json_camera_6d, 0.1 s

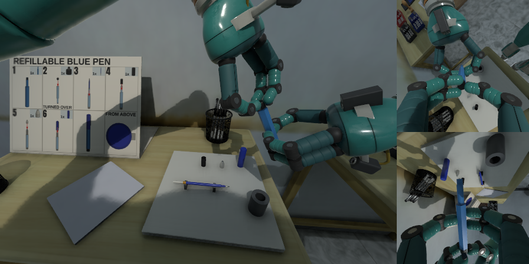R 120 9 257, -76 17 63, -43 60 -67, 9, tips 0 -15 129, 12 11 129, -12 11 130. L 99 -39 226, 49 79 38, -68 61 -41, 3, tips 0 11 129, 12 -8 130, -12 -10 131. Base. Head 6 32. Camera 296, 0 -85 -52
{"right": {"position": [0.120, 0.009, 0.257], "rotation": [0.494, 0.780, 0.385, -0.430, 0.604, -0.671], "gripper": 0.009, "thumb": [0.000, -0.015, 0.129], "index": [0.012, 0.011, 0.129], "middle": [-0.012, 0.011, 0.130]}, "left": {"position": [0.099, -0.039, 0.226], "rotation": [0.553, 0.057, -0.831, -0.676, 0.614, -0.408], "gripper": 0.003, "thumb": [0.000, 0.011, 0.129], "index": [0.012, -0.008, 0.130], "middle": [-0.012, -0.010, 0.131]}, "base": [0.000, 0.000, 0.000], "head": [0.101, 0.550]}

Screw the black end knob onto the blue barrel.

{"right": {"position": [0.120, 0.009, 0.257], "rotation": [0.495, 0.779, 0.385, -0.430, 0.604, -0.671], "gripper": 0.000, "thumb": [0.000, -0.006, 0.125], "index": [0.012, 0.004, 0.125], "middle": [-0.012, 0.005, 0.127]}, "left": {"position": [0.098, -0.039, 0.228], "rotation": [0.151, 0.354, -0.923, -0.861, 0.506, 0.053], "gripper": 0.000, "thumb": [0.000, 0.008, 0.127], "index": [0.012, -0.006, 0.129], "middle": [-0.012, -0.006, 0.129]}, "base": [0.000, 0.000, 0.000], "head": [0.101, 0.550]}
